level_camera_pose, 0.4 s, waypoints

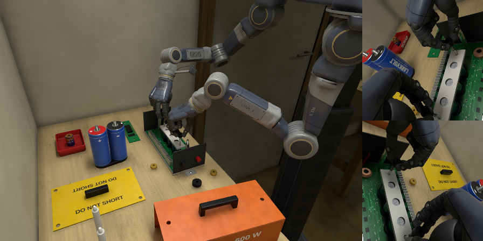R -55 494 866, 0 100 0, -32 0 -95, 9, tips 14 33 124, 25 57 126, 6 58 125, -10 42 56, -22 41 51. L 10 493 737, 0 100 0, 95 0 -31, 10, tips 15 -34 124, 24 -58 126, 6 -59 125, -10 -43 56, -22 -42 51. Base. Camera 611, 1 51 86, 100 -3 0
R486623466500600500468500405009t500500500i500500500m500500500r500500500l500500500 L502623434500600500595500469010t500500500i500500500m500500500r500500500l500500500 B500500500

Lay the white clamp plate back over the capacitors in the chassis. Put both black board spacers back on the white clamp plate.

R486625467500600500468500405000t503512496i498493498m500495498l500501500 L502624434500600500595500469000t501488496i499506498m500505498
